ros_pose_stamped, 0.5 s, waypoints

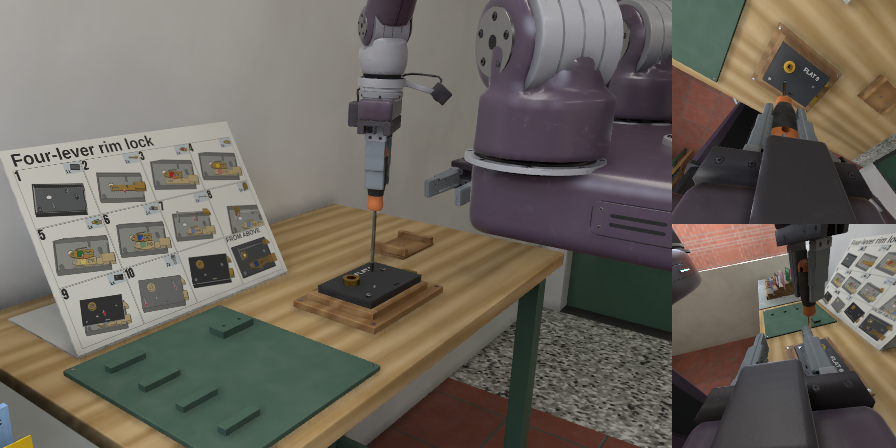R 309 -118 179, 17 98 -11, 99 -17 3, 50. L 379 -23 206, 1 1 -100, 39 -92 -1, 32. Base. Camera -158 789 424, 58 -76 -29, -79 -61 1
right_pose: {position: {x: 0.3088, y: -0.1176, z: 0.1791}, orientation: {x: -0.563, y: -0.488, z: -0.517, w: 0.422}}
right_gripper: {position: 0.0500}
left_pose: {position: {x: 0.3787, y: -0.0233, z: 0.2060}, orientation: {x: -0.980, y: -0.197, z: -0.007, w: 0.005}}
left_gripper: {position: 0.0315}
base: {forward: 0.0000, left: 0.0000, turn_left: 0.000}

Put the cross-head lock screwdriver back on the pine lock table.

right_pose: {position: {x: 0.3154, y: -0.1067, z: 0.1794}, orientation: {x: -0.563, y: -0.488, z: -0.517, w: 0.421}}
left_pose: {position: {x: 0.3645, y: 0.0112, z: 0.2090}, orientation: {x: -0.748, y: -0.664, z: -0.010, w: -0.002}}
left_gripper: {position: 0.0218}
base: {forward: -0.0002, left: 0.0001, turn_left: 0.000}
